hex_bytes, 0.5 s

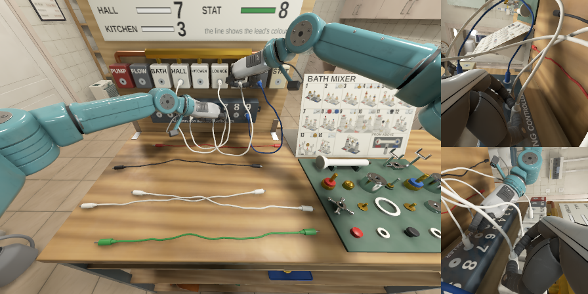R 64 174 509, -7 73 68, -100 -8 -2, 3, tips 17 34 106, 18 58 108, 6 45 62. L -25 303 510, 16 72 67, -98 20 3, 3, tips 17 -34 107, 18 -58 109, 6 -46 62. Base. Head 0 41. Camera 414, 0 66 75, 100 0 0

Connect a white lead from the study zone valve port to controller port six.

7A180485B7FF7E17FEFEE80080080080080080080080080079C80385B7EE7F87EFFFF800800800800800800800800800800800800800800
